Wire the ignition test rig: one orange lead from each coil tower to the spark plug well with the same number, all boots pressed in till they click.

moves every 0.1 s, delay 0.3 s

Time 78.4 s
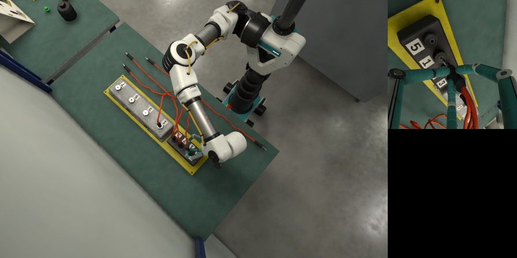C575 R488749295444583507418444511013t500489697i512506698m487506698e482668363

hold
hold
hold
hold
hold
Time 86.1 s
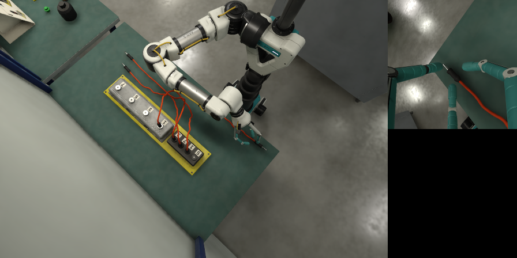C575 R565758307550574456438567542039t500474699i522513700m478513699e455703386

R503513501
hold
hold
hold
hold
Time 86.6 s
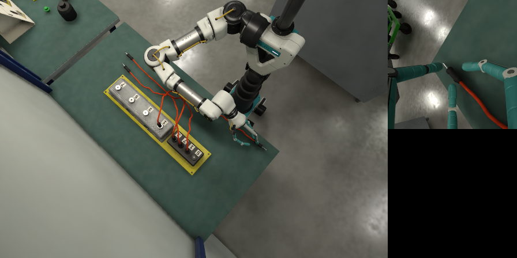C575 R568768308559564451450577541039t500474699i522513700m478513699e453719394

R510503499t500501500i498499500m501499500
R518507498500499500500t500505499i493496498m506496499
R525512497t500502500i498499500m501499500
R528516497t500502500i497498500m502499500e513509480
R526520497t500499501i503501501m498501501
R521521498500500501500t500502500i499499500m501499500
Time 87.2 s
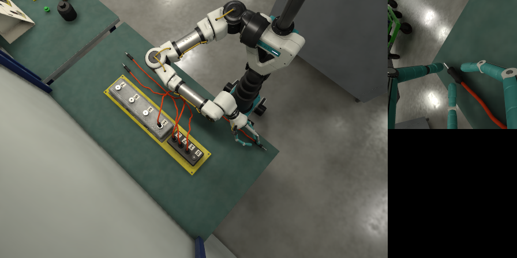C575 R571769308560564452450577540031t500477699i518511699m481511699e454720392

R514521499i497498500m502499500
R508518500t500507498i491495498m508495498
R504513500t500504500i497499500m503498500
R503509500t500503501i497499501m503499501
R502506501t500502501i502502501m498503501
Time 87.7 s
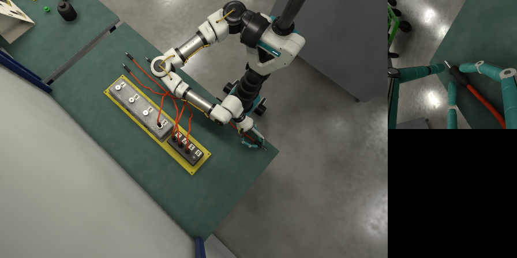C575 R579777306560564452450576540028t500479699i517509699m482510699e459725385

R502504500t500499500i500501500m500501500
Rt500504498i494498498m505498498
Rt500508497i489495496m510496497
R502502500t500509497i488495496m511496497
Rt500507498
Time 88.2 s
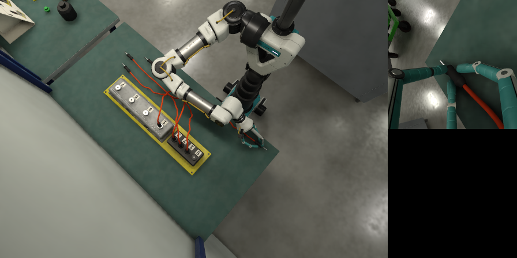C575 R579780306560564452450577540020t500483699i514506699m485507698e459728385

hold
hold
R501499500
R501498500
hold
R502497500
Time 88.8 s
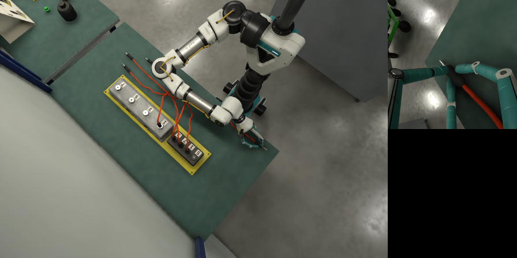C575 R579781306560564452450577540015t500486698i513505698m487505698e460728385

hold
R502495501t500505499i489496497m511496497
R501493501
R501488501t500504499i488496496
R501483500
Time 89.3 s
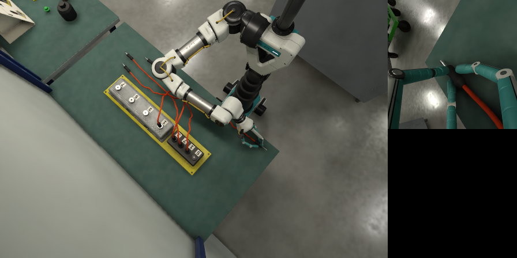C575 R579780306559564452450576540015t500487698i513505698m487506698e460728385

R502483500
R502488500m511495496
hold
hold
Rm512496496
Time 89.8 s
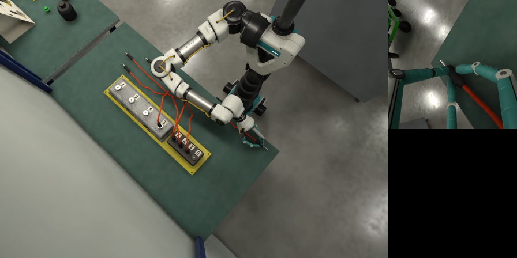C575 R579775306559564452450576540015t500487698i513506698m487506698e459725385

hold
hold
hold
hold
hold
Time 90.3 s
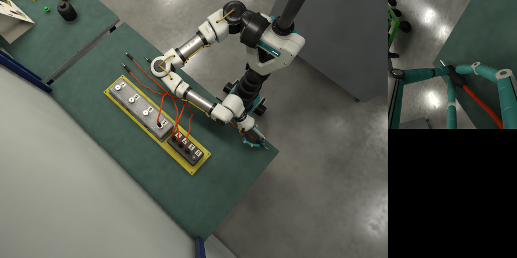C575 R579774306559564452450576540015t500487698i513506698m487506698e459725385

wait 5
Rt500503499
hold
hold
Rm513496495
Ri488496496
R502497500501499501500t500507498i483493494m517493493
R502492500501499504500t500515495i474488489m526488489
R501486500502498508500t500517494i471487487m528487487
R500480500502498512500m529487487e505466481
R497474498503497515500t500514494m529487486e508456476
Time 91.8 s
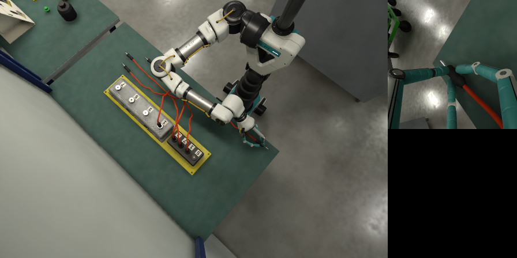C575 R579774306559565452449576540014t500487698i513506698m487506698e459724385

R493470497504497519500i471487486
R488468496506496521500t500513495
R482467496507496522500
R478468496507495523500
R473470495507495523500
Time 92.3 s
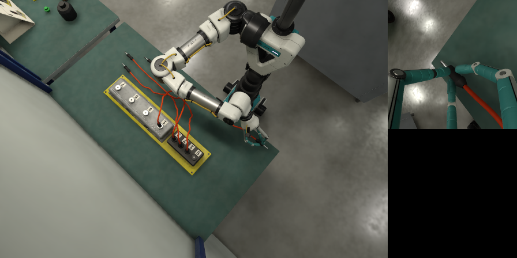C575 R577766306548576457435564541012t500490697i512505698m488506698e462711376

R468473494507494523500
R464475493508494523500
R459476492509494522500i470488486m530488486
R456478491509494522500
R453480490509494522500
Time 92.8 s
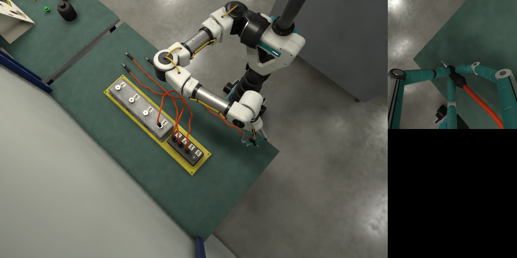C575 R565756304524591467416537541012t500490697i512505698m488506698e468691369

R450482490510494522500
R447483490510494522500
R446484489510494522500
R445485489511494522500
R445486488511494522500
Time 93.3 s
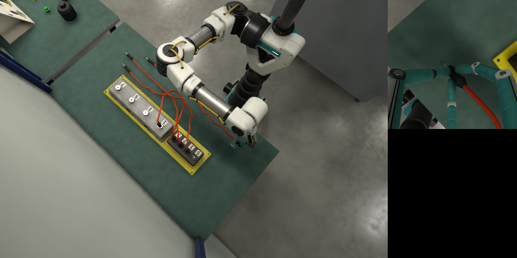C575 R544748302498598480407505535012t500490697i512505698m488506698e473678367

R445487487512494521500t500512496i469489486m531489486
R445488486512494521500
R447490484512494521500
R451494482512495520500
R457499479511495518500
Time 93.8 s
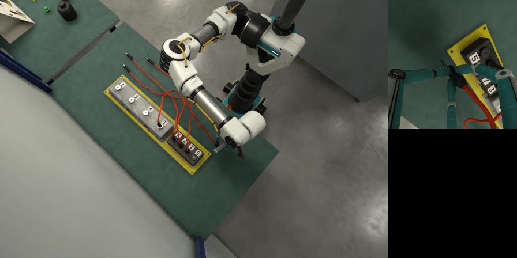C575 R519743298471596494407474526012t500490697i512506698m488506698e478670366

R466509477509496515500
R475517478507497512500
R486522484504498508500
R493521490m532490485
R497514496501499503500
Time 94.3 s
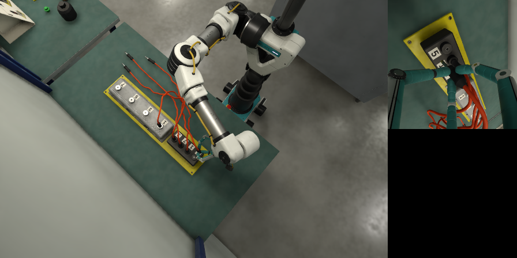C575 R500742290449586505415449513012t500490697i512506698m488506698e486667360

R500507499m532490486
hold
Rt500511497m532491486
Ri468489486
Ri468489485
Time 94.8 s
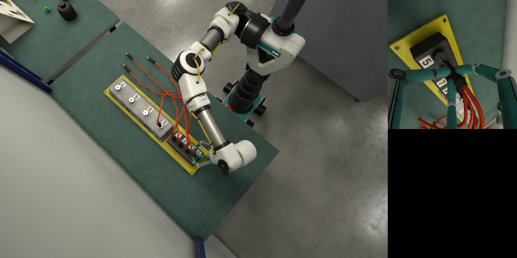C575 R496749287444583507418444511012t500490697i512506698m488506698e490672356

Rt500511496
hold
R501498501
hold
hold
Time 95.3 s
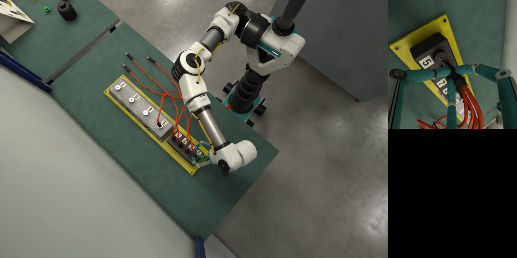C575 R496749287444583507418444511012t500490698i512506698m488506698e490672356

hold
R501502500500500502500
R500506500500500504500
R500508500t500510497m532492486
R501508500
R501507500
R501507500
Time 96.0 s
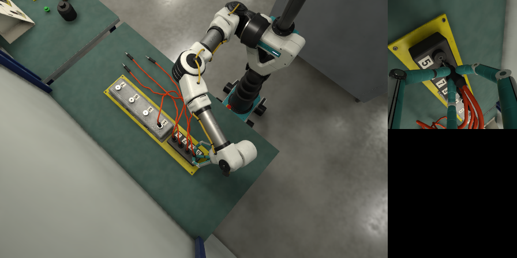C575 R496750287442581507419442511012t500490697i512506698m488506698e490672356

R502508500
R502509500
R502507501
hold
hold
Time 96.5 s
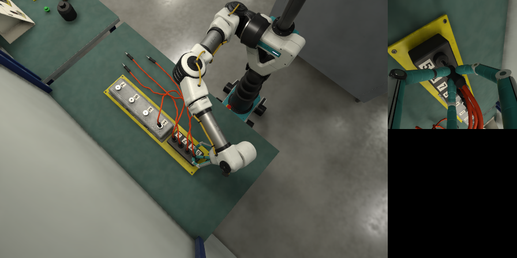C575 R495753287441581507420441511012t500490698i512506698m488506698e490674355

Rt500509497i469490486
R501499500
Rm533492485
R501501500i468489485
R501506500
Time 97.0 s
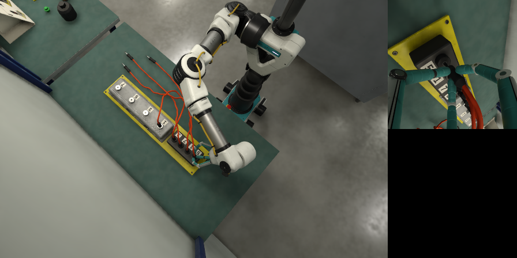C575 R495755287441581507420441511012t500490698i512506698m488506698e490675354

R501511500i469490486
R501514500
R500516500
R500517501e500507498
R500520501t500507498i469489486
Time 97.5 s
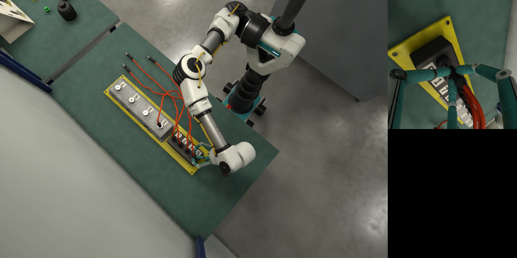C575 R495757287441581507420441511012t500490698i512506698m488507698e490675354

R499522500t500513494i473483488m525483489
R499521500t500513494
Rm526483489
Rm526483489
hold
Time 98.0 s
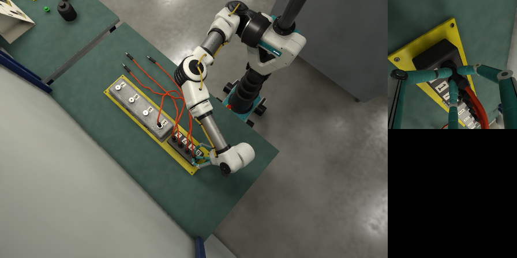C575 R496761287441580507420440511012t500494696i512509698m488509697e491677353

R498512501t500510496
hold
R498510501
R500503501
R501496500500500500500t500507497i480486491m520486492
R502495500t500503499i493496498m507496498
Rt500501499i500501500m500501500
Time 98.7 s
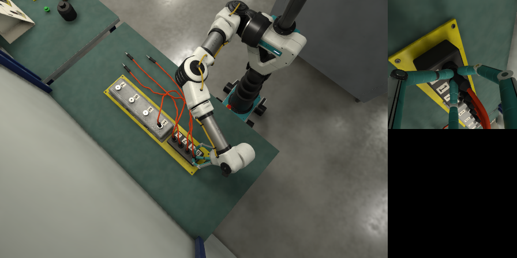C575 R496762287440580507421440511011t500496694i512509698m488510697e491678353

Rt500500499i501502500m500502500
R502498501i501502500m499502500
Rt500498500i501502500m499502500
Rt500493501i504503500m497503500
Rt500489503i505502500m495502500
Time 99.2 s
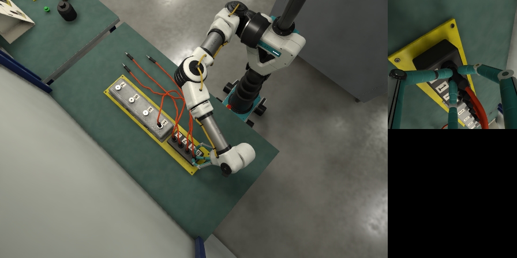C575 R496761287440580507421440511014t500494694i513509698m485510698e492677353

Rt500489504i504501501m495501501
Rt500492503i503500501m498499501
R502498500t500492502i504501501m498500501
R507491500
R513481500m498501500
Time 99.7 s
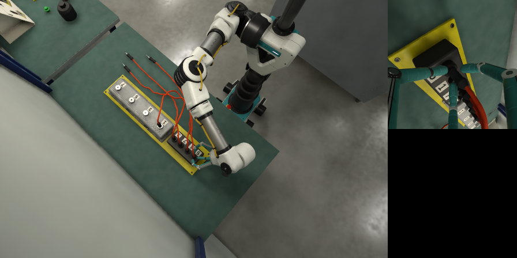C575 R496761287441580507421440511029t500483697i518512699m480513698e491677353

R518468501499501500500
R520457504499502500500t500499500m499500500e513473502
R517446509498503501500e514461507
R512439515498505501500e515449514
R502436522497506502500e511442523
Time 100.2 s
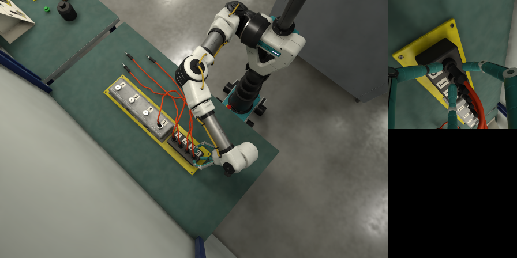C575 R499756287441580507421440511038t500475699i522513700m478513699e493675353

R492436528497508502500e505443530
R481441533496509502500e493452535
R473446537496510502500e485460539
R467454541496510502500e483461544
R462461546496511503500e481465547
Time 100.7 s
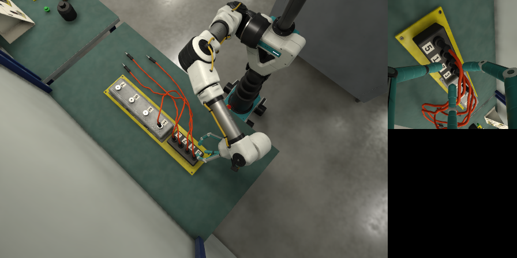C575 R502733293440579508423439518039t500474699i522513700m478513699e497654360

R460469549495511503500e476472549
R458475551495511503500e471480550
R456480552496510503500e469486551
R455484553496510503500e469490552
R455487554496510503500e469494553
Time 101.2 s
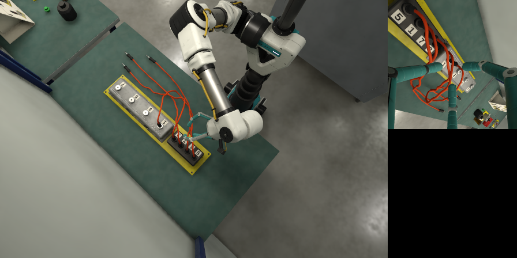C575 R488715310438578511428439533039t500474699i522513700m478513699e490638378

R455489554496510503500e470497555
R455491554495510503500e472500556
R455493554496510503500e473503557
R455495555496510504500e474506557
R455496555496509504500e472514557
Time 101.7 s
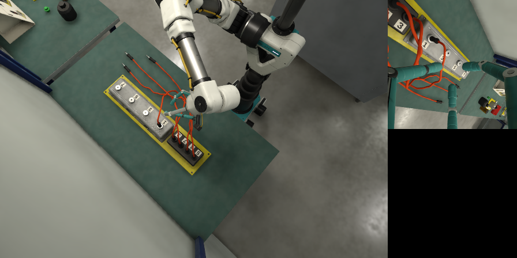C575 R469709331437576514436439546039t500474699i522513700m478513699e478634400

R455498554496509504500
R455499554495509503500
R455500554495509504500
R455501554495509504500
R455503554495509504500
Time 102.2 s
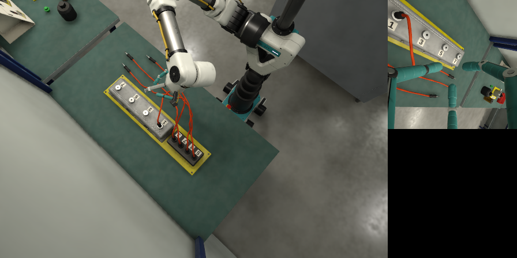C575 R450707353436575517445440558039t500474699i522513700m478513699e467637423

R455505554495510504500e481539558
R455507554495510504500e482545556
R456510553495511505500e482554554
R456514553494511506500e486558552
R457519552494512506500e488564549
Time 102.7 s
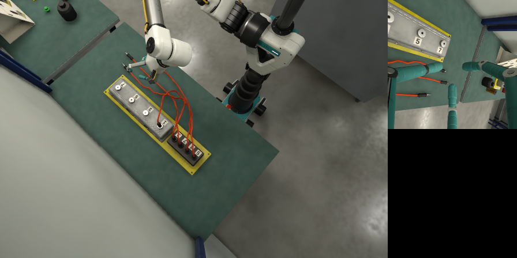C575 R431708375435573519456442568039t500474699i522513700m478513699e459647447

R459526550493513506500e492564546
R462534546492513507500e497561542
R469544538492514508500e499555534
R478554528491514508500
R488563517492514508500
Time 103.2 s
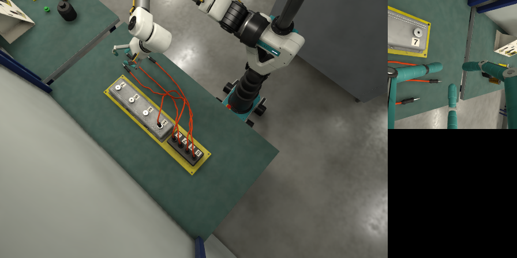C575 R413714396433571523471446579039t500474699i522513700m478513699e454670467

R495568508492513508500
R500570502493511507500
R502570500493509506500
R502566500494507505500
R502560500495506504500e494514492
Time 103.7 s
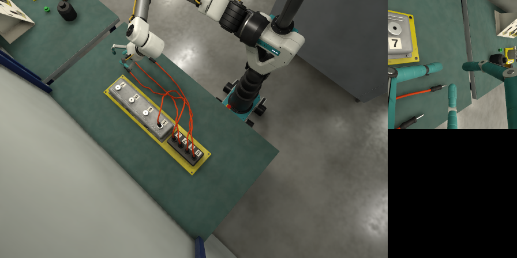C575 R403736407431567528492454588039t500474699i522513700m478513699e453686475

R502550500
R502540500498502501500
R502524500
R502512500
R502503500499500500500
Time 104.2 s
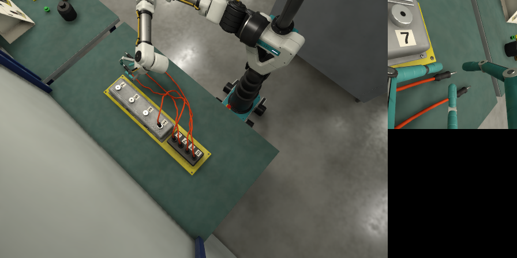C575 R403762408430564531505461592039t500474699i522513700m478513699e450691471

hold
hold
hold
R497502506500500501500i498499500m501499500
R493506513501500502500t500505499i493496498m507496498e505511515
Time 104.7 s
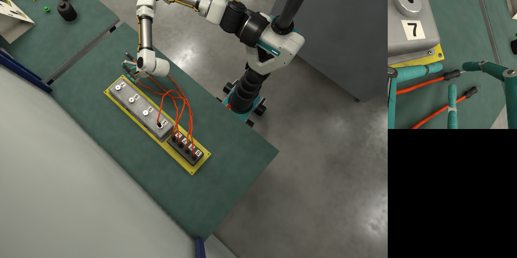C575 R403769408430564531506462592039t500474699i522513700m478513699e449692469

R489512520502500503500t500501500i498499500m501499500e507515519
R487516523502500504500t500502500i497498499m502499500
R488519521i503501501m498501501
R491520517501500503500i499499501m501500501
R495519510i499499500m501500500
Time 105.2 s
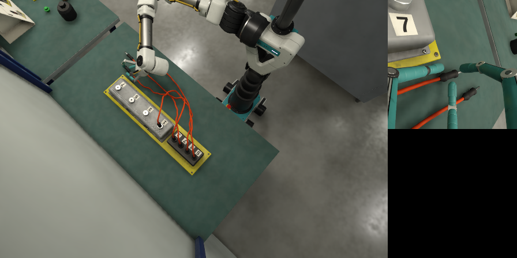C575 R400771411429563531506461592032t500476699i518511699m481511699e450694472

R498517506t500505499i493496498m507496498
R500512502500500501500t500504501i497498500m503498500
R501508501t500503501i497498501m503498501
R502505501t500502501i498499501m498501501
R501505502t500504500
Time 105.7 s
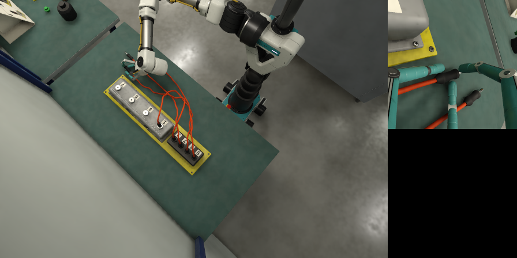C575 R397779417427560532507460591025t500480699i515509698m484509698e451698475

Rt500502499i496498498m504496498
Rt500505498i492495497m509492497
Rt500506498i490494496m512490496
R502502503m510492497
R502501503t500506499i491497497
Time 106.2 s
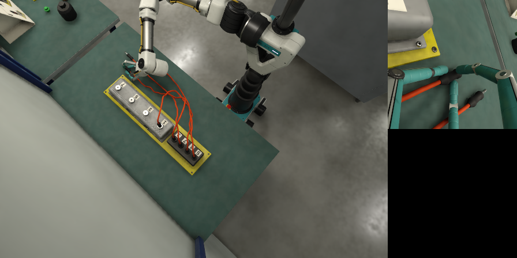C575 R397780416426559532508461592018t500485698i511506698m486511699e451698474

R502500503
R502499503
hold
R502498502
R502495502
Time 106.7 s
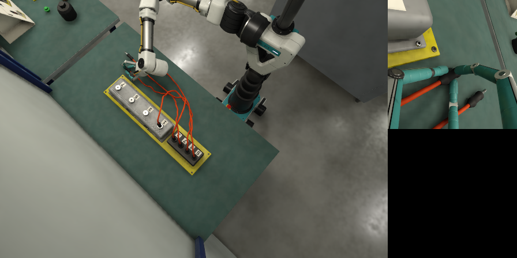C575 R397780416426560532508461592015t500485698i510505698m487510699e451698474

R502491501
R502485501t500505498i495498498m507493497
R502481500t500504499i497499499m505494498
R502484500
hold
